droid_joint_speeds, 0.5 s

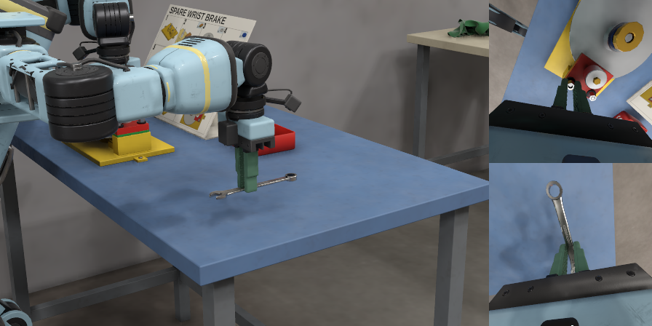R joints 116 96 -85 112 -89 91 -162, 370 -530 72, 1 0 -100, -3 -100 0, 13. L joints 125 4 -89 110 96 -90 38, 341 -59 95, 0 0 -100, 93 36 1, 12. Torso joints 386. Base. Camera -326 -1636 533, 50 81 -31, 84 -54 -2

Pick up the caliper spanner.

[0.05, -0.35, 0.17, 0.24, 0.12, 0.21, 0.99, 1.00, -0.11, 0.00, 0.06, -0.01, -0.07, -0.08, -2.21, 1.00, 0.008, 0.000, 0.000, 0.000]
